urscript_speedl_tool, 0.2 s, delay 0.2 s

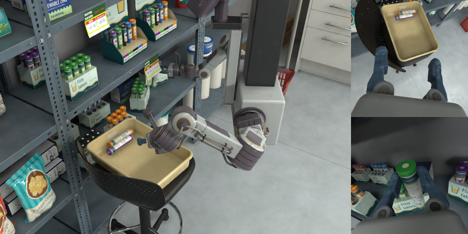R -94 1084 1806, -98 2 19, 19 2 98, 26. L -67 833 954, -27 64 71, 94 3 33, 72. Base. Camera 1815, 0 62 79, 100 0 0

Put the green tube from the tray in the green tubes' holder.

speedl(in_tool([-0.058, -0.001, 0.053, 0.01, 0.22, 0.01]), a=5) # right
rq_move(255) # right
speedl(in_tool([0.000, 0.000, 0.000, 0.00, 0.00, 0.00]), a=5) # left
rq_move(0) # left
set_base([0.000, 0.000, 0.00])
